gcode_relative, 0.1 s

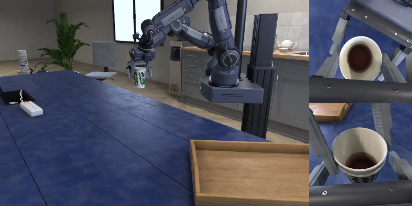R 498 284 940, -26 87 -42, 96 29 0, 100. L 501 278 974, 28 -33 -90, -76 -65 0, 68. Camera 261 1496 1172, 13 -95 -29, -99 -13 -1

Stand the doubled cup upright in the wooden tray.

T1 G91 G1 X4.1 Y-13.4 Z6.6
T2 G91 G1 X-1.4 Y2.1 Z-0.2 A0.0 B0.0 C0.5 S66.9
